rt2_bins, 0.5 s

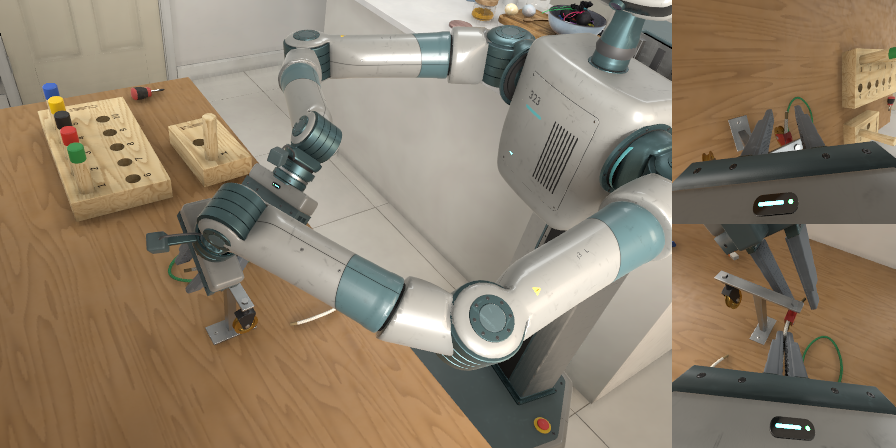R 724 -1 87, 63 32 -71, 46 -89 0, 5. L 807 15 101, 20 -49 -85, 16 -84 52, 40. Base. Camera 861 655 781, -33 -67 -66, -93 35 10

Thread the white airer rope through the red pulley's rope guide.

0 128 129 128 128 128 128 255 128 129 128 128 128 128 176 128 128 128
